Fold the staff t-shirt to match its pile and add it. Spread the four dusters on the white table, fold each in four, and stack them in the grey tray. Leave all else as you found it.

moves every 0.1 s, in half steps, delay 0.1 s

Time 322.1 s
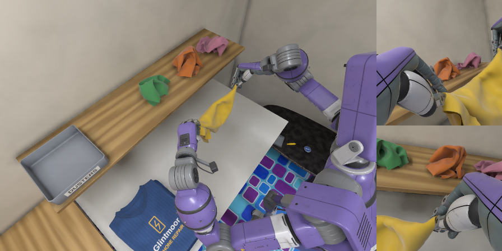C556 R548647396468593481449500586000t515548624i522556627m504551627r487547622e621654415 L508653349531571563527557423000t516452620i521438625m505447622r487440623e526690261

L496508496t499532502i500481500r501483499
L494514494t500512500i500493500m499491500
L496516493500498497500
L497516494500492489500
L499514496501484480500t500499500
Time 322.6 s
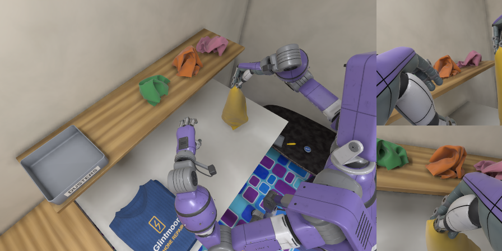C556 R548647396468593481449500586000t515548624i522556627m504551627r487547622e621654415 L507656347532570564528557423056t515489625i521418625m504419625r487418622e527692259

L497518497502480476500
L499520496503480475500
L500524497503480475500
L500528497503480475500
L500532497503480475500
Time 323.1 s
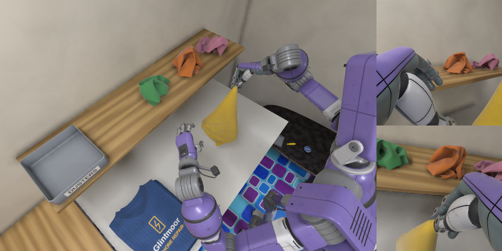C556 R548647396468593481449500586000t515548624i522556627m504551627r487547622e621654415 L506661347534562571553550431055t515488625i521418625m504418625r487418622e532697254

L500534497503478475500
L501536499501480475500
L503540497502480473500
L503540497503480475500
L503542497503480475500
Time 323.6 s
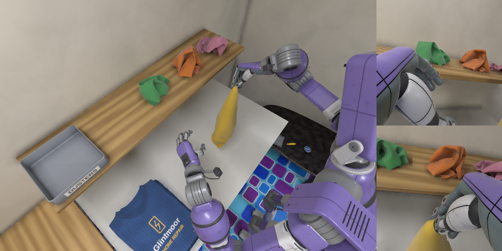C556 R548647396468593481449500586000t515548624i522556627m504551627r487547622e621654415 L507670346534552579575536444055t515488625i521418625m504418625r487418622e539704250

L503542497502480476500
L503546497502480476500
L503550497508484479500
L504552499515490483500
L508558503523498492500
